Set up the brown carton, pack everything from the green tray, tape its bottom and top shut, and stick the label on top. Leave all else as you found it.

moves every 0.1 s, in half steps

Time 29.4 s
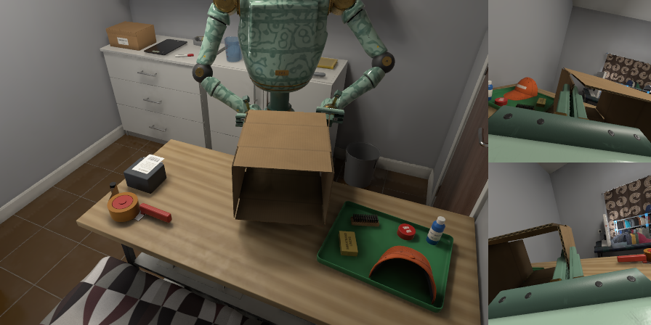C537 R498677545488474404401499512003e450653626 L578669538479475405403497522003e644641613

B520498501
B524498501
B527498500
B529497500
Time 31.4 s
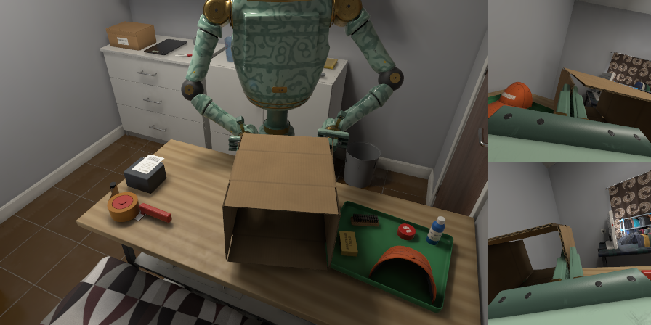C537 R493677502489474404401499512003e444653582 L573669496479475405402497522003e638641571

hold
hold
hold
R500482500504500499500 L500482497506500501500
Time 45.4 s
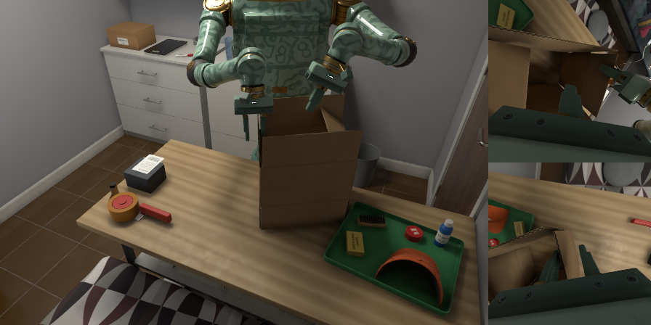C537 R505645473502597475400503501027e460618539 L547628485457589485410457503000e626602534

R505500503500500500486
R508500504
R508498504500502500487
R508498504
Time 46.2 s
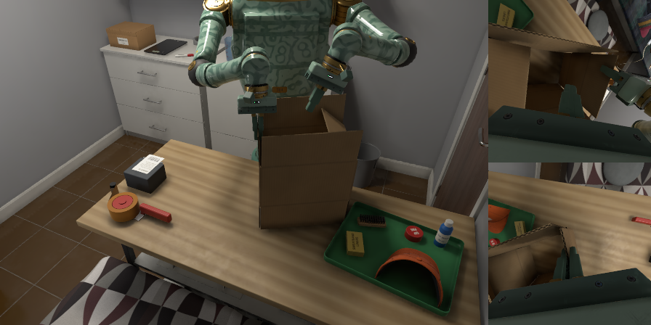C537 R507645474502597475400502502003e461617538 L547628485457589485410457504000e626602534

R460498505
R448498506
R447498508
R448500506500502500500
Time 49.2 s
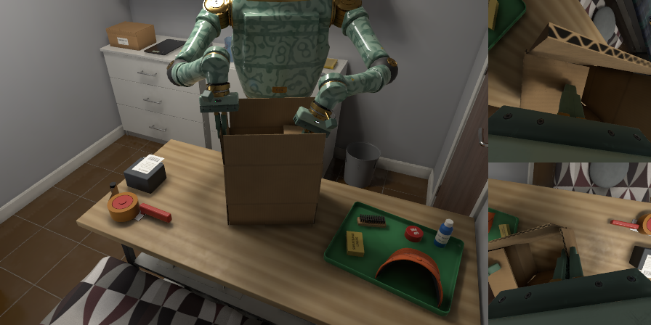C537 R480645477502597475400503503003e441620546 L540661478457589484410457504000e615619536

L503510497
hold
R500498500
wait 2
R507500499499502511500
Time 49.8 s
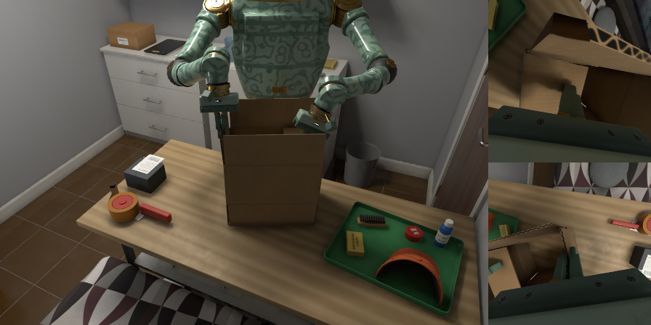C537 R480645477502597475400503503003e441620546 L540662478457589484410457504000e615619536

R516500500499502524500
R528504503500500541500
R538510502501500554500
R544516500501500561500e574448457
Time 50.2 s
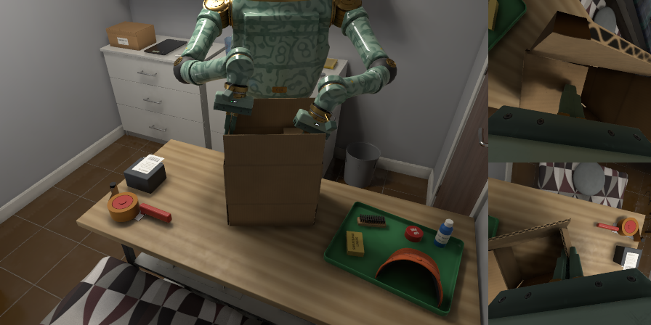C537 R485645478474593476404474504003e451615540 L540662478458589484409458504000e615619536

R541520500500498557510e573440460
R531518500500498528500e547466479
R526514500498498501524
R521510501498500488500
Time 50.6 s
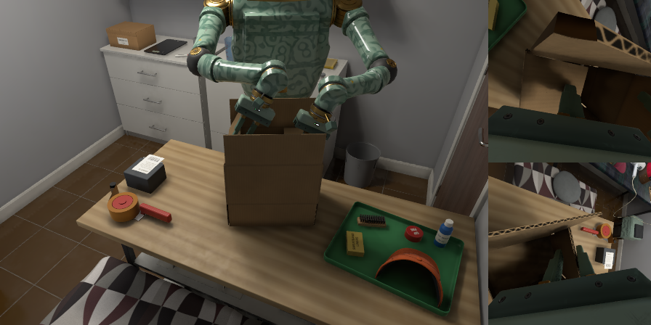C537 R492648477450583476414450503027e462607534 L540662478458589484409458504000e615619536

R521508501500500487513
R524510501500500487500
R523508502500498490500
R517506502499498493500
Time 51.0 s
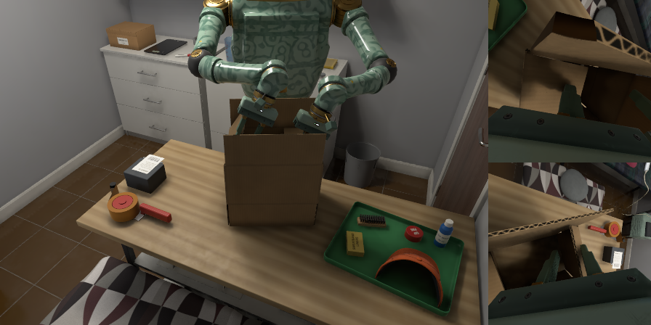C537 R496650477456587475410456504041e463608534 L540662478458589484409458504000e615619536

hold
hold
hold
R508502501500500487503
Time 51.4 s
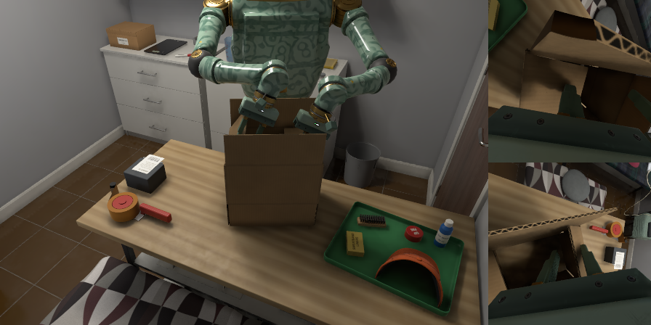C537 R497650477458587475410458503041e463608534 L540662478458589484409458504000e615619536

R516504500500500474512
R524508501500500459500
R528510500500500443500
R527512501499500436500
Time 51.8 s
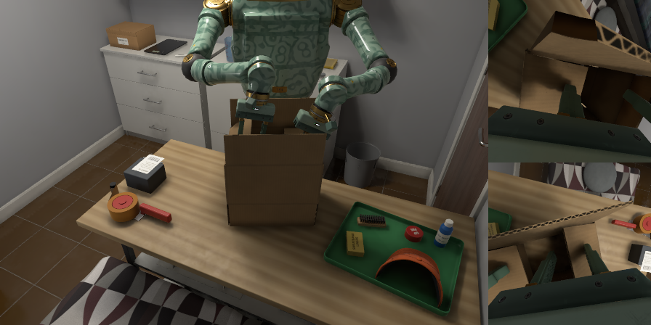C537 R501652477488596474401489504054e456612537 L540662478458589484409458504000e615619536

R520512499498500432500
R513512500498500432500
R502512499496500433484
R487520500497500440500
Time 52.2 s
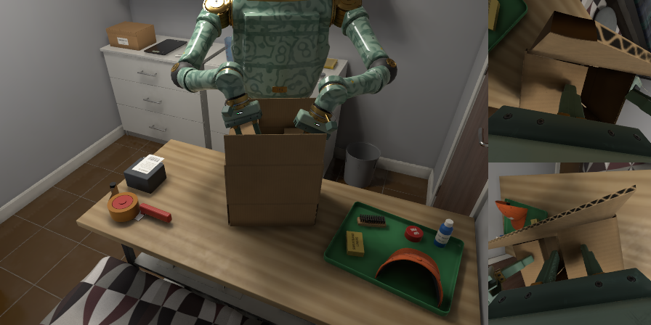C537 R503654477533590473407535503037e444623546 L540662478458589484409458504000e615619536

R476524499498500447476
R467528498499502464500
R467526498499502480482
R466526500500500490500e488520526
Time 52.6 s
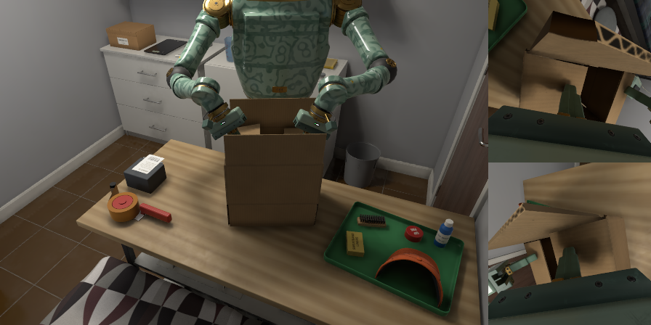C537 R498659477553580472417556503000e438630555 L540662478458589484409458504000e615619536

R470522501499500496500
R477518501
R487512500500500500500
hold
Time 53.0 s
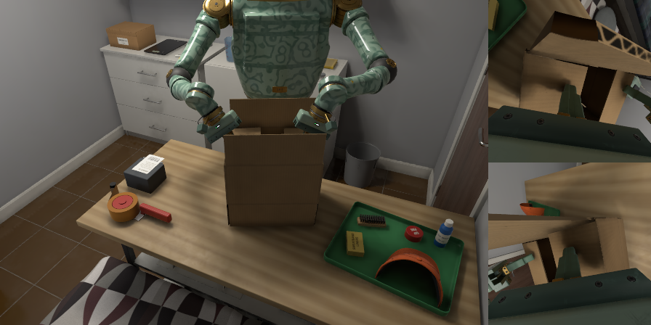C537 R495661477555578472419558503000e437632558 L540662478458589484410458504000e615619536

hold
R493504501 L497500500500500497510
L490498500499498493534
L482498500500498487500
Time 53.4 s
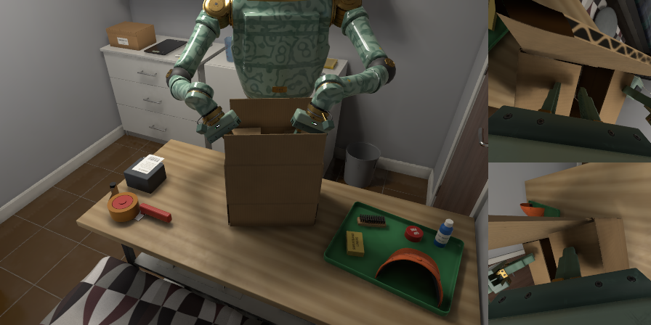C537 R495661477555578472419558503000e437632558 L538662478461590484408461503034e613619536

L476496499500496482524
L464494501500496482500
L466498500500496482521
L460498502499498486500
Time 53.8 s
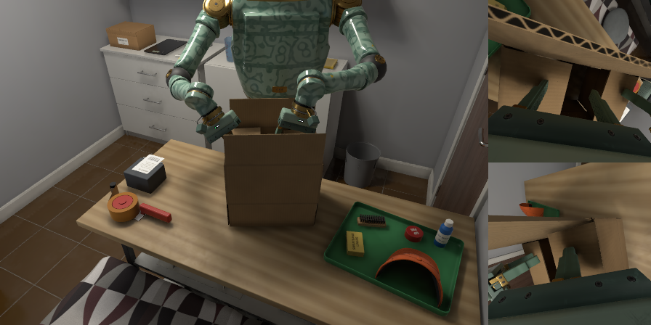C537 R494661477555579472419558503000e436632558 L531661478474595483404473501079e604615532

L462500501499498486519
L456500500500500487500
L457502499501500489512
L463502499500500487500
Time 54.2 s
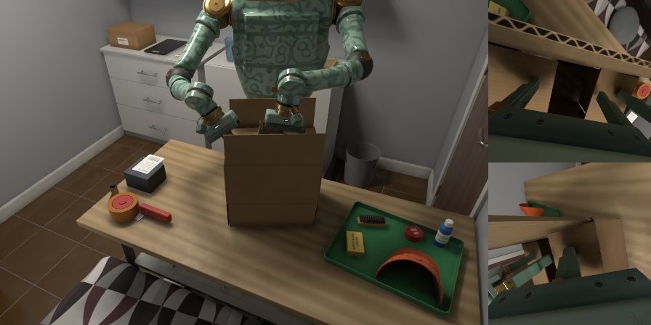C537 R494661477555579472418558503000e436632558 L523661478483597483401483501110e592611530

L472506500499500486500
L486508499498500481500
L494508499499500480500
L497506500500500484500
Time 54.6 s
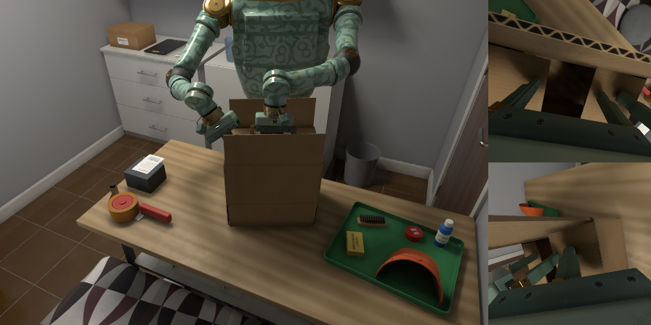C537 R494662477555579472418558503000e436632558 L520663478497598483400497501110e581608530

L500506500500500490500
L500506500
hold
hold
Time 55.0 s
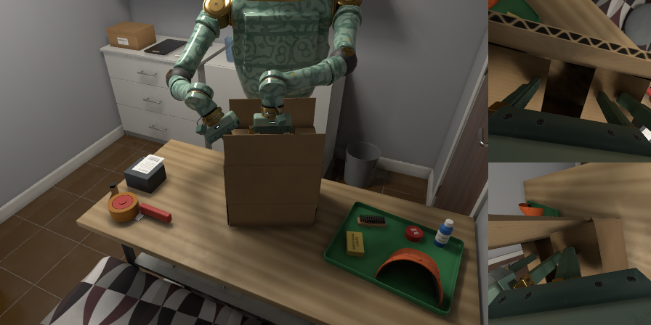C537 R494662477555579472418558503000e436632558 L520663478500598483400500501110e578607530

R485484507496490501500
R470468520488478505500
R453452541481460508500
R446444560472444510500
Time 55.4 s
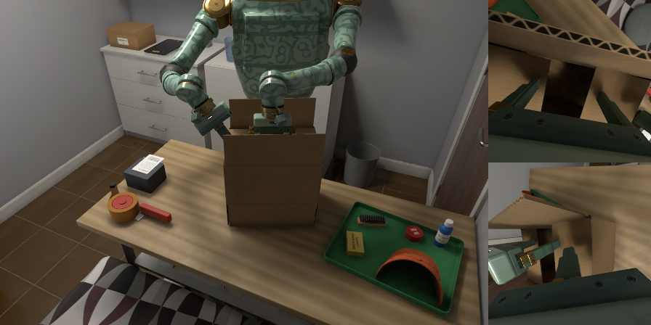C537 R487654483557578476418553479000e430630561 L520663478500598483400500501110e578608530

R449446576466434512500
R457456590465428514500
R464462595465424514500e451484548
R465462596465424514500e454482548
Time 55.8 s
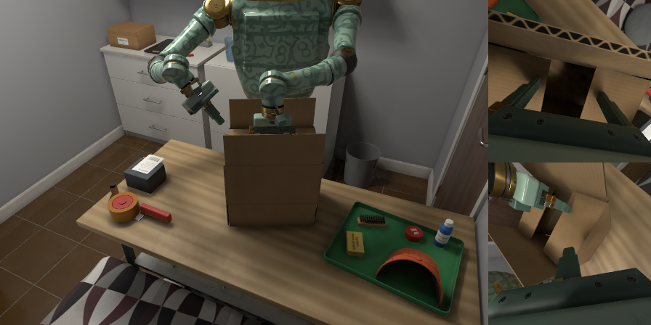C537 R478645502560579486439533428000e418625571 L520663478500598483400500501110e578607530

R472464598465424514500e456480547
R482468601466426512500
R502472597468430511500
R526476588472438510500
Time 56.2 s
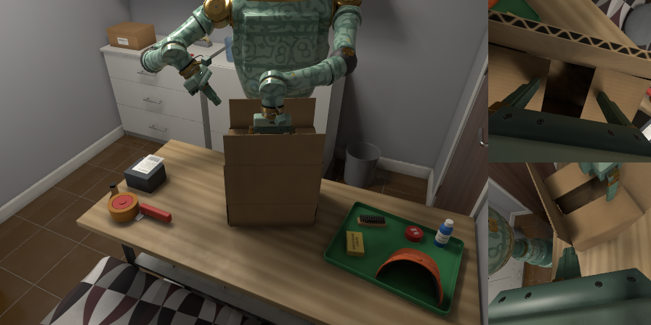C537 R476638523557582496483507402000e409621580 L520663478500598482400500501110e578608530

R560484557481456508500
R586490522490476503500e540520448
R590494490497490500500e556526433
R577498470500496500500e557520434
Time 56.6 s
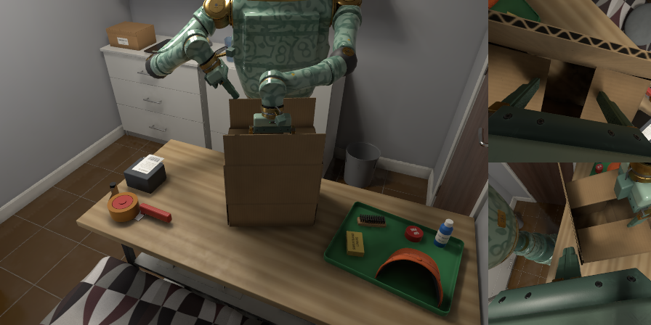C537 R493636526555584500499500400000e416624572 L520663478500598483400500501110e578607530

R551504455
R529508445
R514516442
R507524442
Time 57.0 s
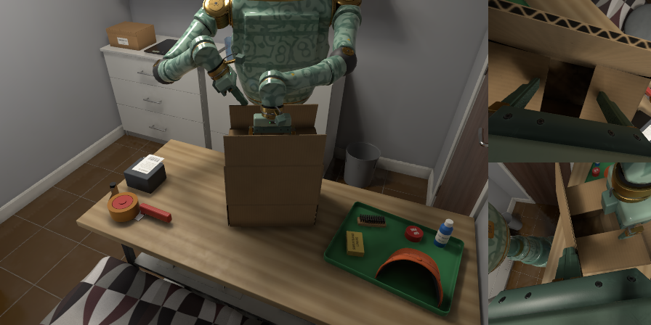C537 R498638515555584500499501400000e425625562 L520663478500598482400500501110e578607530

R504534445
R502540452e532526492
R502536467
R502526480
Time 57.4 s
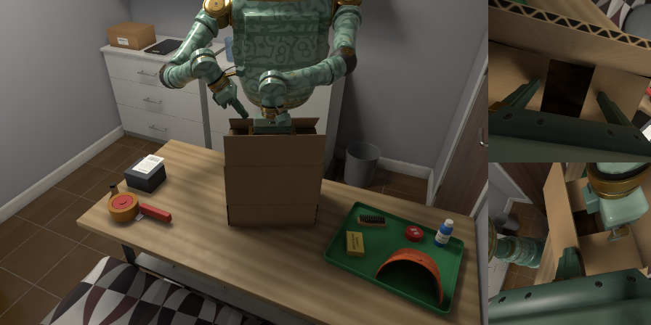C537 R499645506555584500500500400000e431629559 L520663478500598482400500501110e578607530

R502516490
hold
hold
R501506502
hold
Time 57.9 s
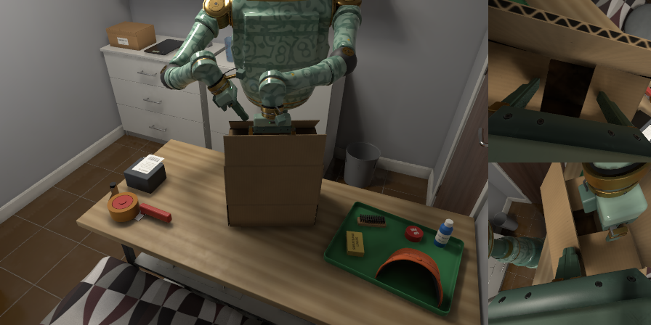C537 R499645505555584499499500400000e431629559 L520663478500598482400500501110e578607530

R502514496
R501524489
R502540480
R500550474
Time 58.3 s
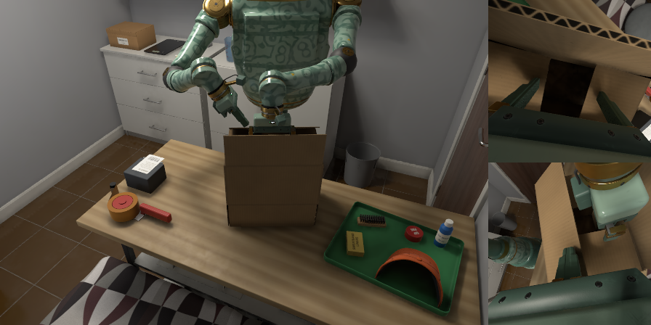C537 R499651502555584500499500400000e433631559 L520663478500598482400500501110e578607530

R501550479
R500544484500502500500
R500540487
R500536490
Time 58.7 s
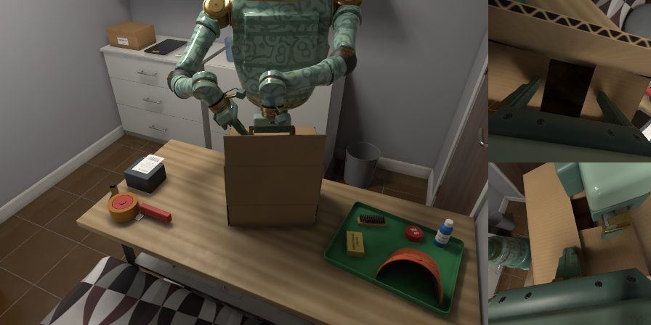C537 R499659499555584500499500400000e437635560 L520663478500598482400500501110e578607530

R499524493
hold
R499504498
hold
L501498502
L501482502
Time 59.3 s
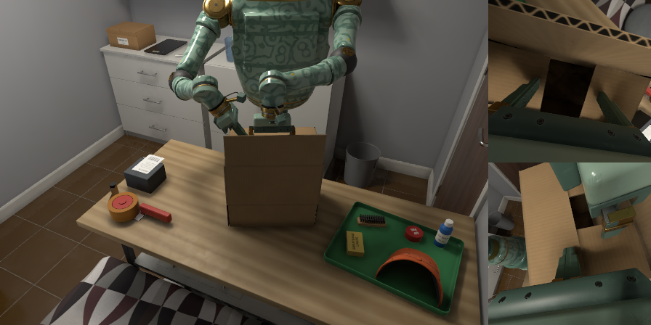C537 R499661498555584500499500400000e438636560 L520663478500598482400500501110e578607530

L500458503
L501426504500502500500
L504402505498508501482
L510402500494524502500
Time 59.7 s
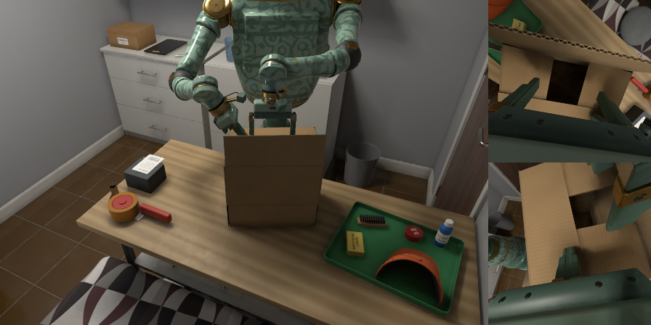C537 R499661498555584500499500400000e438636560 L520649479499598482400500504105e581601528

L516418492490540503460
L521436488484558506500
L524448485481572508474
L527454483479578507500
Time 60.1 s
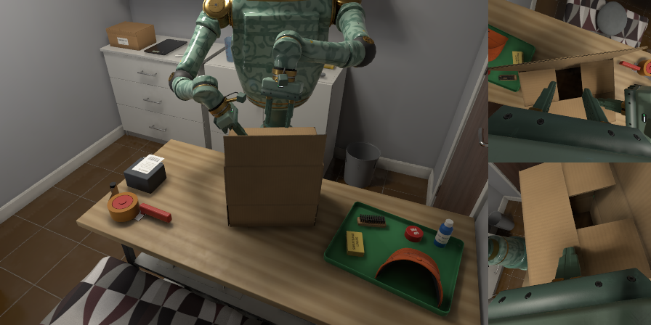C537 R499661498555584500499500400000e438636560 L524634476485595474410498543039e592599526

L526456481479578507474
L522460479478578508500
L518466472478580508495
L513480453478578508500
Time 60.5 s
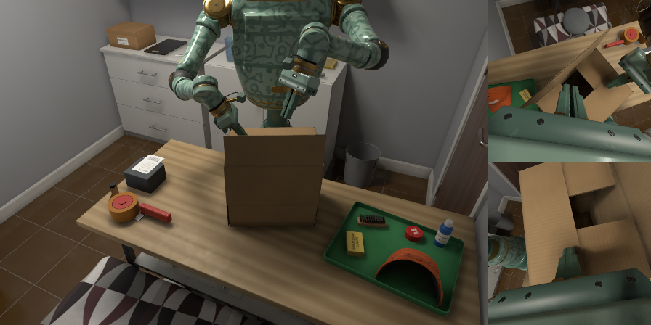C537 R499661498555584500499500400000e438636560 L529625472464589474448504586005e602602527

L505498437478576508495
L499524436481568505500
L497544446483556504500
L497558487490534503500
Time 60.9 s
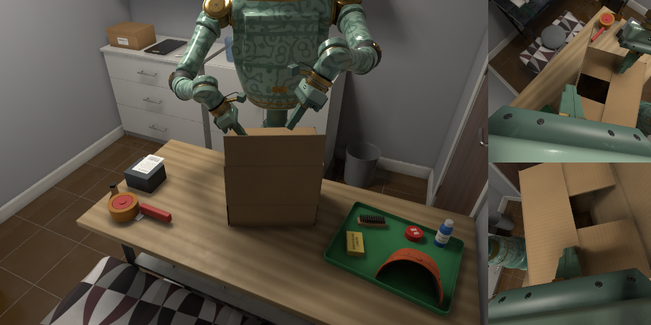C537 R499661498555584500499500400000e438636560 L530629459448584485495515599000e594602527

L497562528
L501544551497502500500
L501524561
L500522562
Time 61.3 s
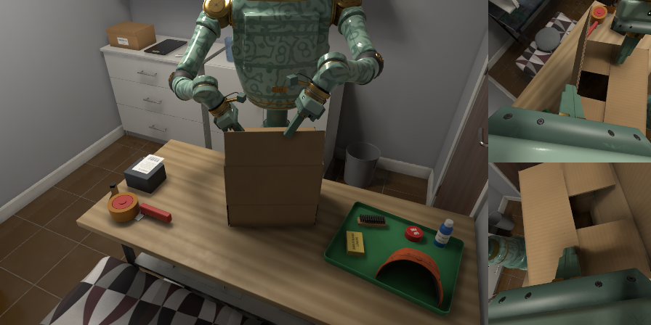C537 R499661498555584500499500400000e438636560 L530638467447583485501518598000e601612530

L499530558
L498540554e522542523
Re505506503 L497544547
L498538533
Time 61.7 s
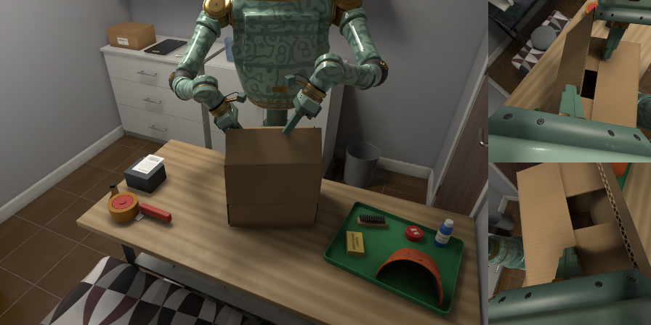C537 R499661498555584500499500400000e439636560 L530643478447583484500519598000e607620535

L498532523
L499528514
hold
L500514503504500499500
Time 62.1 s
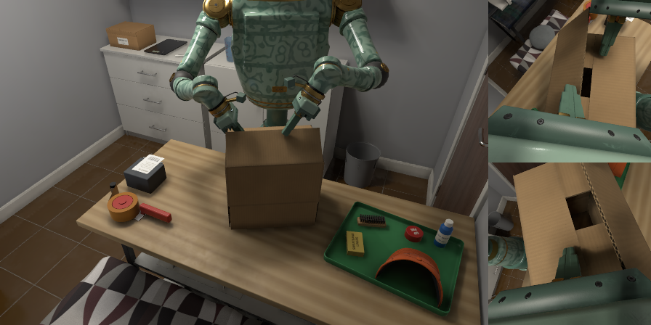C537 R499661498555584499498500400000e439637561 L530646481447583484500519598000e609622536

hold
L500514503
L502520506
L503528510502498499500
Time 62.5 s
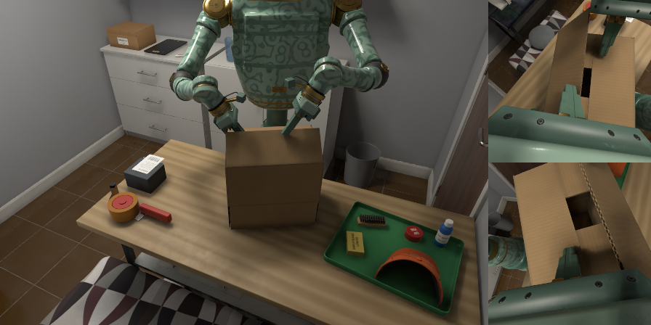C537 R499661498555583499498500400000e439637561 L530646481446583484500518598000e609623537

L506542516
L511548517502496499500
L513546510
L514542501500500497500
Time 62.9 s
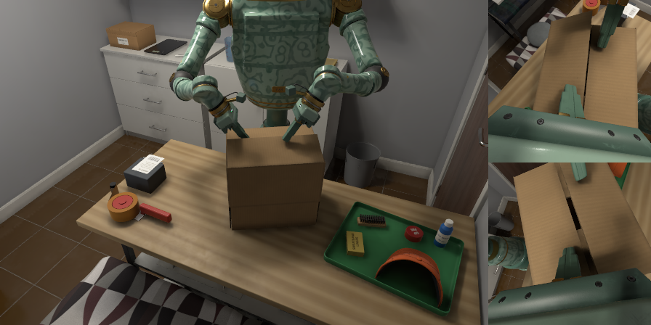C537 R499661498555583499499500400000e439636560 L531654484446583484498518598000e611628540

L513538497500502497500
L512538495500502497500
L511526494
hold
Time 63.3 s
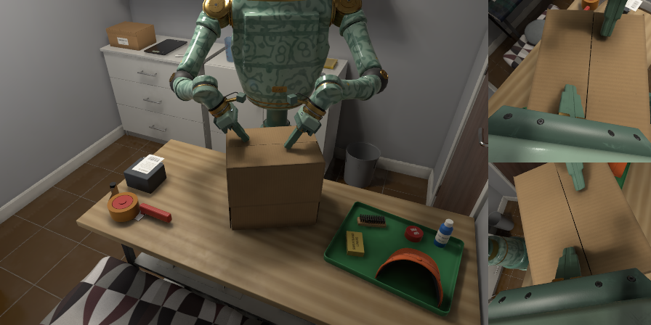C537 R499661498555583499499500400000e439636560 L532661484446583485500518598000e612630542

L505504496500500497500
hold
L503504497502498499500
L503506497514484504500
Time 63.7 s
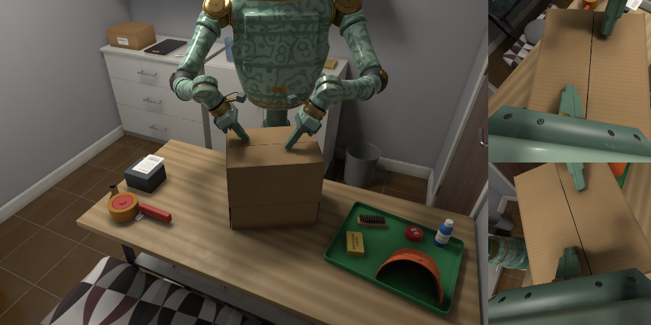C537 R499661498555583499499500400000e439636560 L533661484446583485500517599000e612630542

L502508496527472511514
L500506500537470516500
L498504510538472518525
L492500519524472519500
